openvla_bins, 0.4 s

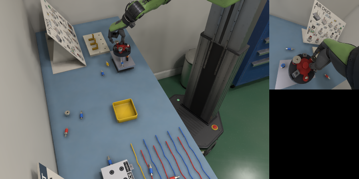R -98 -263 1265, -1 68 74, -98 -16 13, 19, tips 15 23 124, 15 71 125, 7 43 74, -10 41 66. Base. Camera 927, 1 -66 -76

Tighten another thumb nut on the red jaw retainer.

128 127 126 128 128 128 52 128 128 128 128 128 128 128 128 128 128 128 128 128 128 128
